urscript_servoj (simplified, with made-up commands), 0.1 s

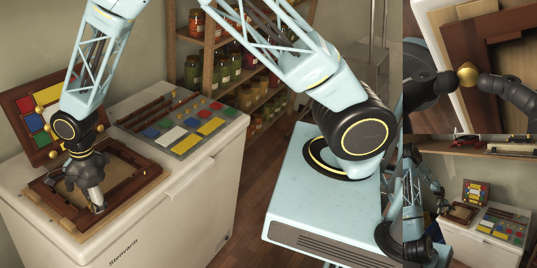R joints -24 44 -9 111 15 26 36, 647 175 919, 0 0 -100, 85 -53 0, 20, tips 0 -24 158, 30 97 175, 0 19 160, -30 97 175. Torso joints 620. Base. Camera 141 690 1649, 28 -76 -58, -93 -37 4
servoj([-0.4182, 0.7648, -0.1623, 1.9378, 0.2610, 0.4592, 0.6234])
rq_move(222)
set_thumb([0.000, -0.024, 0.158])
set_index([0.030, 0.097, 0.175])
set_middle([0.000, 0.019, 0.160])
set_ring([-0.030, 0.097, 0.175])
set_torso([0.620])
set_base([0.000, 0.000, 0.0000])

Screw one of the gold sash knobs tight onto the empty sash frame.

servoj([-0.5254, 0.7833, -0.2913, 1.9370, 0.4394, 0.4881, 1.0029])
rq_move(247)
set_thumb([0.000, -0.015, 0.153])
set_index([0.030, 0.094, 0.176])
set_middle([0.000, 0.005, 0.153])
set_ring([-0.030, 0.096, 0.176])
set_base([0.000, 0.000, 0.0001])
